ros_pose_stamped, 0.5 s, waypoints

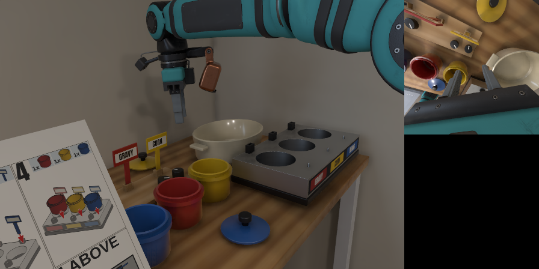R 593 -435 178, -6 -2 -100, 23 -97 0, 48. Camera 323 288 380, 27 -91 -31, -96 -27 -4
pose: {position: {x: 0.5925, y: -0.4347, z: 0.1781}, orientation: {x: 0.993, y: 0.115, z: -0.029, w: 0.006}}
gripper: {position: 0.0477}

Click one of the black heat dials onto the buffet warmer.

pose: {position: {x: 0.6109, y: -0.4272, z: 0.0833}, orientation: {x: 0.981, y: -0.192, z: -0.035, w: -0.006}}
